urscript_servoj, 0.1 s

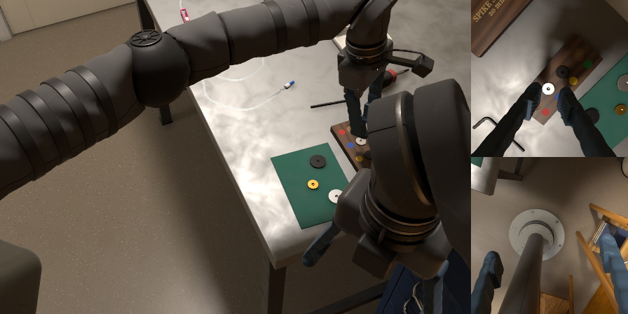R joints 106 37 -81 118 -113 124 -150, 400 -115 276, 0 0 -100, 19 -98 0, 124. L joints 82 9 -78 32 -127 102 -90, 730 131 66, 3 -16 -99, -98 -17 0, 22. Camera 140 -214 847, 38 46 -80, 75 -67 -3
servoj([1.8519, 0.6435, -1.4130, 2.0645, -1.9694, 2.1678, -2.6177]) # right
rq_move(0) # right
servoj([1.4346, 0.1603, -1.3549, 0.5648, -2.2192, 1.7751, -1.5635]) # left
rq_move(210) # left

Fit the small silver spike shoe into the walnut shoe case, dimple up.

servoj([1.4012, 0.2939, -1.2458, 0.7437, -2.1466, 1.7273, -1.4999]) # left
rq_move(132) # left
